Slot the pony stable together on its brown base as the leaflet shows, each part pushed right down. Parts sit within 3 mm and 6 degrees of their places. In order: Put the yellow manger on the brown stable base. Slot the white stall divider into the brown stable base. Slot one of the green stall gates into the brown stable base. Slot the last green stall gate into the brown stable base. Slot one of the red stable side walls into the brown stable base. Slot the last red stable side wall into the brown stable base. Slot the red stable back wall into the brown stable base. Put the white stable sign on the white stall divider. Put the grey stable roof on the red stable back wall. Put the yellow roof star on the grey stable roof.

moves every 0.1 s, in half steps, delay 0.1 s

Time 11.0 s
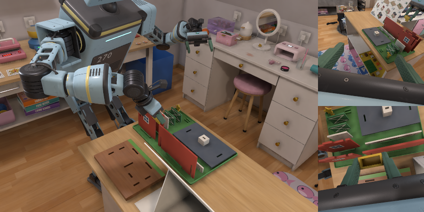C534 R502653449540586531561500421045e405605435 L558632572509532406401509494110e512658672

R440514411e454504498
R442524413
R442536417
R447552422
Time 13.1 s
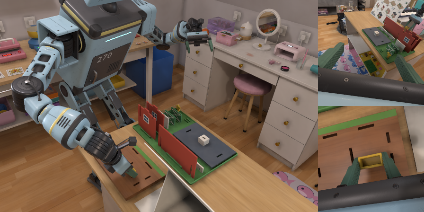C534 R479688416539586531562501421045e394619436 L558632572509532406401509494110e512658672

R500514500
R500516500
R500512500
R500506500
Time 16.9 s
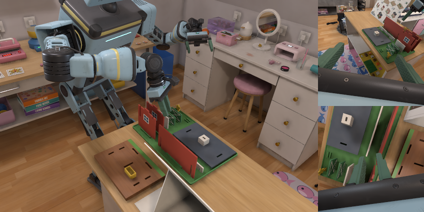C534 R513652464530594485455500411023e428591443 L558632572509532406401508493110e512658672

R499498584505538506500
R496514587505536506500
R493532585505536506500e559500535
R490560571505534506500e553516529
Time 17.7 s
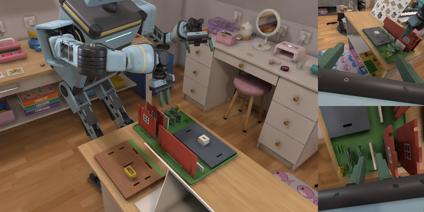C534 R511669492515597479420500440023e448597453 L558632572509532406401509494110e512659672

R500530500
hold
R500504500
R500500500
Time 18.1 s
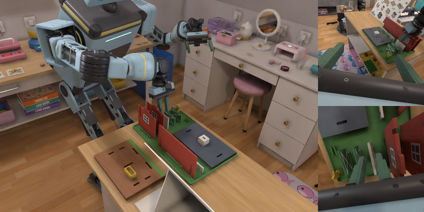C534 R511674492516597480420500440023e448599453 L558632572509532406401509494110e512659672

hold
R500500500
R500506498
R502514498
R502526498
R502534500498500502500
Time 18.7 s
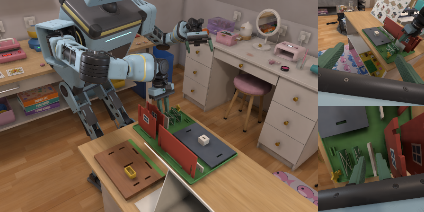C534 R511677491516597480420501440023e448601453 L558632572509532406401509494110e512659672

R500528500
R500518498
hold
R500504500
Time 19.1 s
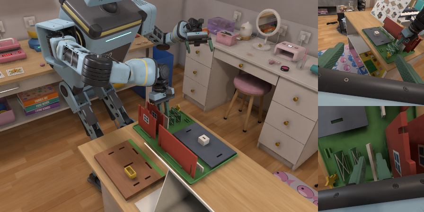C534 R511682491515597479420499440023e449604453 L558632572509532406401509494110e512659672

hold
hold
R500498500500500500477
hold
hold
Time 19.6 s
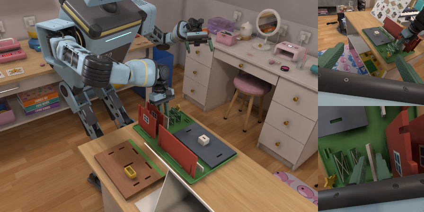C534 R511682491515597479420499440015e449604454 L558632572509532406401509494110e512659672

hold
hold
R500490500
R500474500e496478498
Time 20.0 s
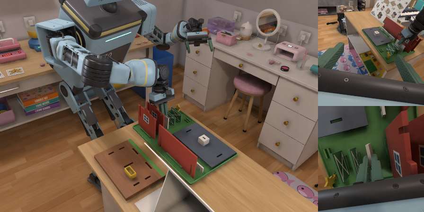C534 R511682491515597479420499440005e449604454 L558632572509532406401509494110e512659672

R500442502500492500500e492460497
R502410504500484500500e483446493
R498394504500480500500
R496390502500478500500
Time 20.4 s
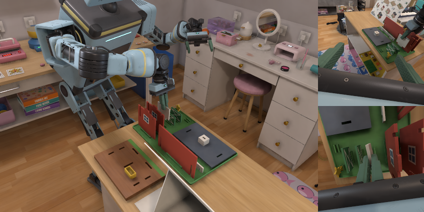C534 R511666492517597481425500434005e447596453 L558632572509532406401509494110e512659672

R488394497502476500500
R479396490500472500500
R466406479500468500500e442456479
R453422470500466500500
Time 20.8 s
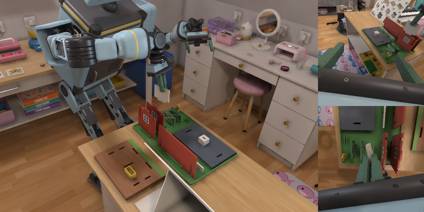C534 R507643490521597484440500420005e439585450 L558632572509532406401508494110e512658672

R446452459500464500500
R445484451500464502500
R449512446500464502500
R455528442500462500500
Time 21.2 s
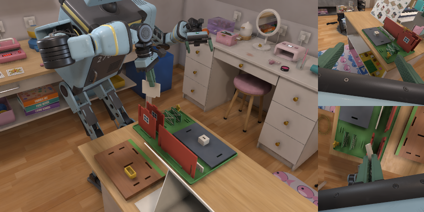C534 R494636480524597492468500405005e418584441 L558632572509532406401509494110e512659672

R458540439500462500500
R460550439500462500500e424536481
R464556437500462500500
R468558437500462500500
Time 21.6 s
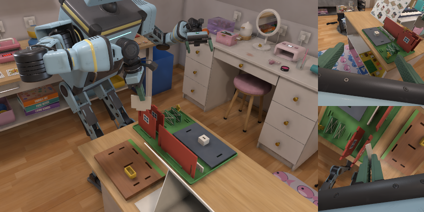C534 R486645468526597499493501400005e405591437 L558632572509532406401509494110e512659672

R472560434500462500500
R474560432498462500500
R478560432498462500500
R482556431500462500500
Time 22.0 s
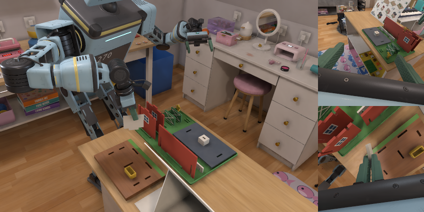C534 R480659452524597507526501403005e391602435 L558632572509532406401509494110e512659672

R486552429500462500500
R489548427500462500500
R494542428500462500500
R496536434498466500500e516508499
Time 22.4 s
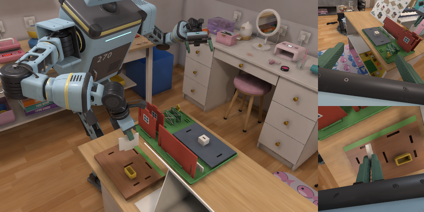C534 R477670436521597515552502415005e390607435 L558632572509532406401509494110e512659672

R500530456498478500500
R500522482498490500500
R500512496
hold
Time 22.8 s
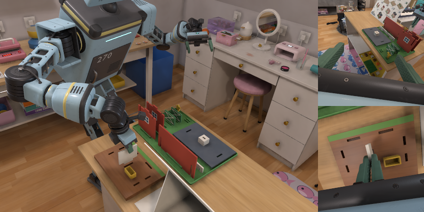C534 R477675430519597517561501421005e392608435 L558632572509532406401509494110e512659672

hold
R502508500500500498500
R502516500
R502518500
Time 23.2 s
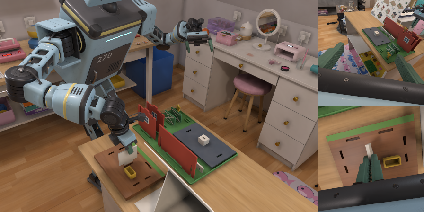C534 R477677430520597516561501421005e392609435 L558632572509532406401509494110e512659672

R502516500
R500514500
R500514500
R500512500
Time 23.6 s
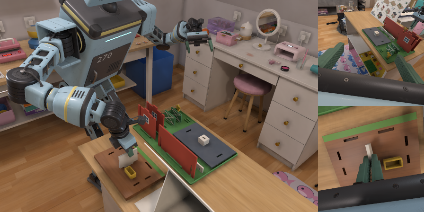C534 R477680430520597516561501421005e393610435 L558632572509532406401509494110e512659672

R500510500
R500506500
hold
hold
R500506500500500500518
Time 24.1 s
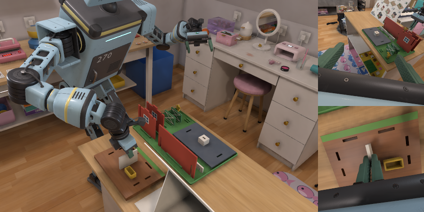C534 R477681430520597516561501421005e393610435 L558632573509532406401509494110e512659672

hold
hold
R500500500
R500494500
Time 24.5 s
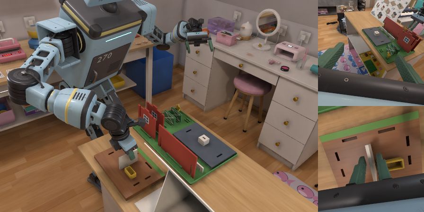C534 R477682430520597516561501421023e393610435 L558632572509532406401508494110e512659672

R500484500
R506458501502504500500
R518424504502512498500
R537410511502520496500
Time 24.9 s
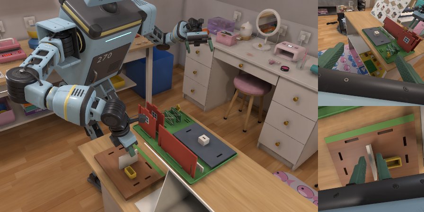C534 R479672430522596516558501418023e393608435 L558632572509532406401509494110e512659672

R554414521504526496500e530468499
R571432532503528494500e548466502
R584452543503532494500
R589470548503534492500
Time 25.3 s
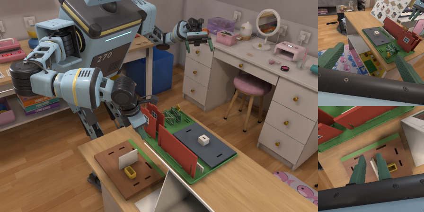C534 R492658435528595513542500409023e398602435 L558632572509532406401509493110e512658672

R583492555503536494500
R579498557501536492500
R573508558501536492500e561492513
R565516558501536490500e555492513
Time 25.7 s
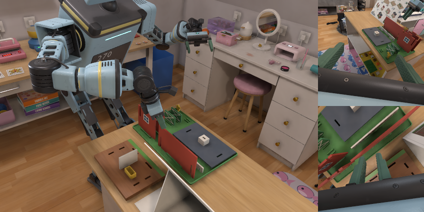C534 R510656447535593506515500401023e413600437 L558632572509532406401509494110e511658672

R558520561499536490500
R550522562499536492500
R542524561499536492500
R533528559499538492500
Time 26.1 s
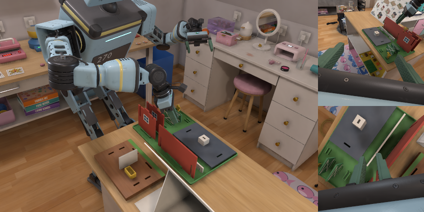C534 R523662462542591493484500401023e429600442 L558632572509532406401509494110e512659672

R525528560499538492500
R517528561499536492500
R509528561497536492500
R501526560495538492500
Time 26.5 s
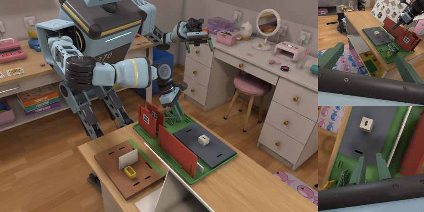C534 R528668475543588480458500409023e440603447 L558632572509532406401509494110e512659672

R495524561495536492500e551510534
R487522559497536492500e549510536
R479518560495536494500
R469516561495536494500
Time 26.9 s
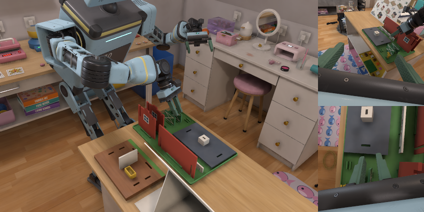C534 R526672487541585467437500422023e448605453 L558632572509532406401508494110e512659672

R463516559495536494500
R468516545496528496500
R482518522498516498500
R493518507
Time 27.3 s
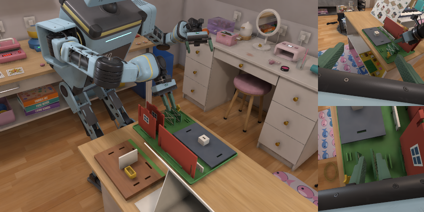C534 R519676498535582455420500439023e458610462 L558632573509532406401509494110e512659672

hold
hold
hold
R502508498
R504520496498500502500
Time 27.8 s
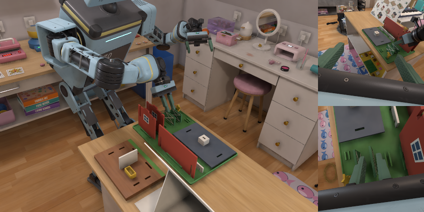C534 R519677498535582455420500440023e458611462 L558632572509532406401509494110e512659672

R504534498
R502542500
R500536500e503516506
R500524500e503510506
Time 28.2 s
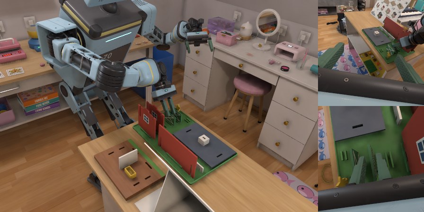C534 R519684498534582454420499440023e459615463 L558632572509532406401508494110e512659672

R500512500e500504502
hold
hold
hold
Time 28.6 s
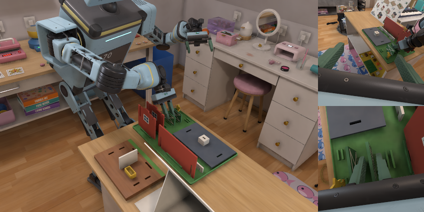C534 R519687498534582454420499440023e459616464 L558632572509532406401509494110e512659672

R500500500500500500477
hold
hold
hold
hold
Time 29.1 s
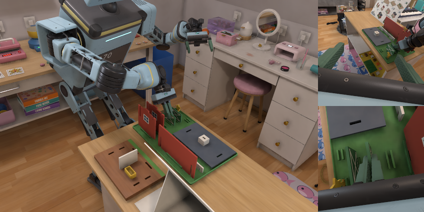C534 R519687498534582454420499440005e459616464 L558632572509532406401509494110e512659672

hold
R500494500
R500484500
R500458498
R502424496
R501402488
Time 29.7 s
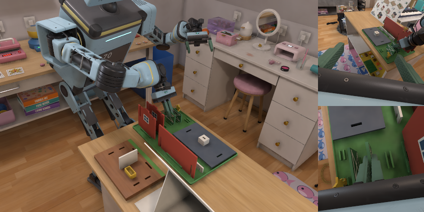C534 R519680498534582454420499440005e458611462 L558632572509532406401509494110e512659672

R498398474e478434476
R494404456500500500500e467436471
R491414441e450448458
R481430423e438458453
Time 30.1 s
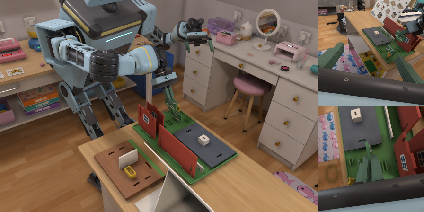C534 R518659490534582454420499439005e451598455 L558632573509532406401509494110e512659672

R470450412500500500500
R458466407
R446484408
R438498411
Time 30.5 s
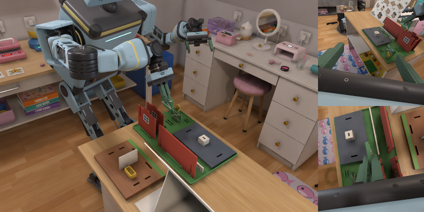C534 R512649474534582455421500439005e438594447 L558632572509532406401509494110e512659672

R430512418500500500500e394508457
R425526426e397512467
R424540434e399520475
R429560448500500500500
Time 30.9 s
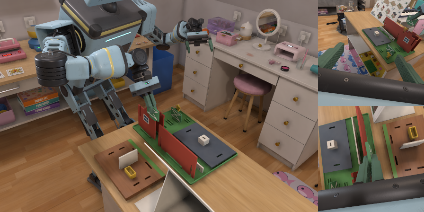C534 R495653454535582455421500439005e409598436 L558632572509532406401508494110e512659672

R438576459
R453590472
R471598485
R485586493e498534500
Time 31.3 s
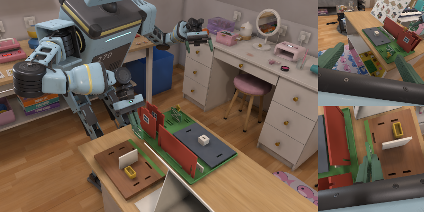C534 R482670446535582455421500439005e398608435 L558632572509532406401509494110e512659672

R494554497
R498526500
hold
hold
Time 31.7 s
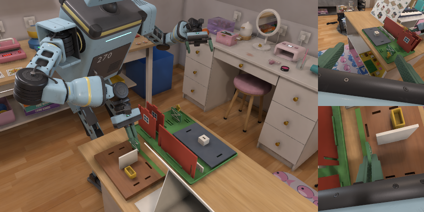C534 R481681446535582455421500439005e398611435 L558632572509532406401509494110e512659672

hold
R504502500
R506506497498500502500
R504510498
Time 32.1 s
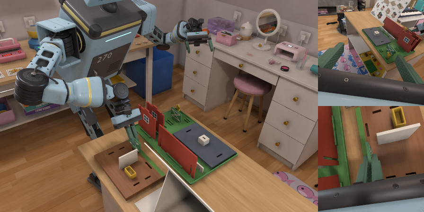C534 R482681446534582455421500439005e399611435 L558632572509532406401509494110e512659672

R502510500
R500512500
R500512500
R500514500
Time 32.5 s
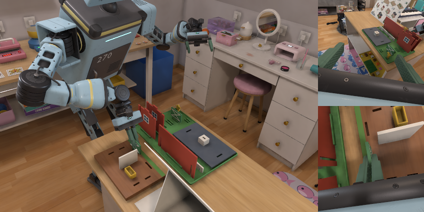C534 R482684446534582454421499439005e400612435 L558632572509532406401509494110e512659672

R500514500
R500518500
R500520500
R500508500
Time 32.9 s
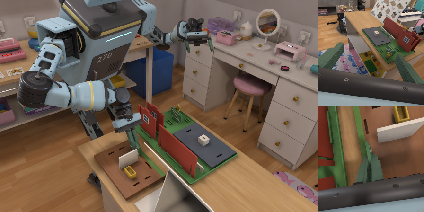C534 R482686446534582454421499439005e401613435 L558632572509532406401508494110e512659672

hold
hold
hold
R500506500500500500518
hold
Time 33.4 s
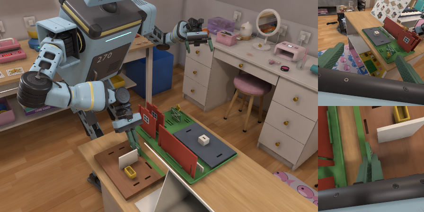C534 R482686446534582454421499439005e401613435 L558632573509532406401509494110e512659672

R502504498
hold
R500494500
R500484500
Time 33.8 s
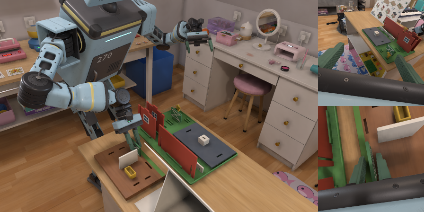C534 R482687446534582454421499439023e401614435 L558632572509532406401509494110e512659672

R500460502
R502428504e494464499
R511408511500500498500e498454498
R520402522e514454501
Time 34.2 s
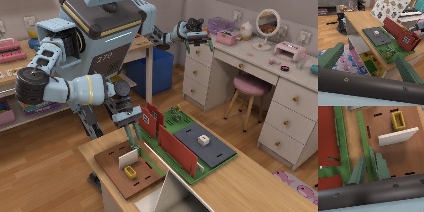C534 R483672447535582454421500439023e400607435 L558632572509532406401509494110e512659672

R532412541e543458504
R543426558498500498500e569462510
R552442570
R559458577498502498500
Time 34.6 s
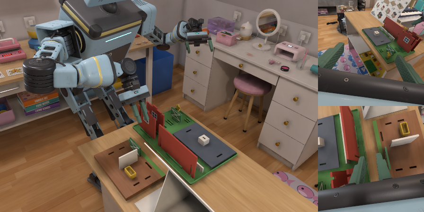C534 R492656458536581453421500439023e413599437 L558632572509532406401508494110e512659672

R562474583
R564488587498500498500e608486543
R564496587e605490551
R564504585498500498500e599502555
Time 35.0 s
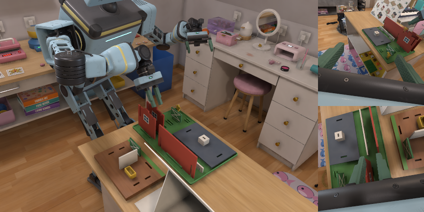C534 R506652477536580452420500439023e437596446 L558632572509532406401509494110e512658672

R564514585498500498500e596510564
R564518585498500496500e586514565
R559534579498500496500e576524566
R553554572e568536566
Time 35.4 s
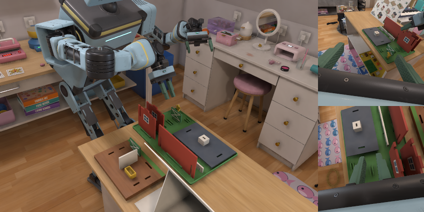C534 R520657495537578450420500440023e456600460 L558632572509532406401508493110e512659672

R543570556498500498500e553544558
R529586536e534552541
R516578519
R505552506500498498500
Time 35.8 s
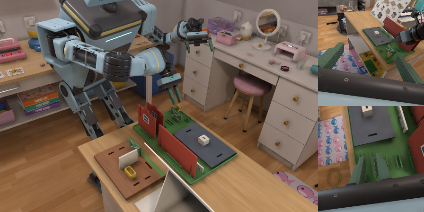C534 R527673504538577449420499440023e465610471 L558632572509532406401509494110e512659672

R500526500
R500510498
hold
hold
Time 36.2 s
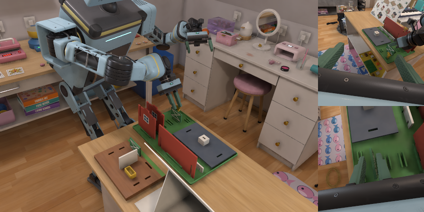C534 R527677504539577449420500440023e465612471 L558632572509532406401509494110e512659672

hold
R500508500
R502520498
R502534498498502500500
R502542498
